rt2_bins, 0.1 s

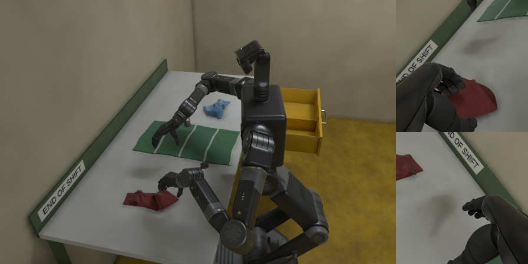R 446 -113 932, 9 3 -100, 95 30 9, 96, tips 15 -12 123, 21 106 124, 4 106 125, -12 106 122, -28 104 102. L 373 162 888, 17 -12 -98, -80 57 -21, 53, tips 15 -13 125, 21 -81 125, 4 -81 125, -12 -82 121, -28 -84 109. Base. Camera 101 1240 1932, 11 -82 -56, -99 -10 -5

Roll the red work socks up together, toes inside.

0 128 128 128 128 128 128 0 128 128 128 128 128 128 128 128 128 128 128 128 128 128 128 131 124 115 128 128 131 114 128 128 128 128 128 128 128 128 128 128 128 128 128 128 128 128 128 128
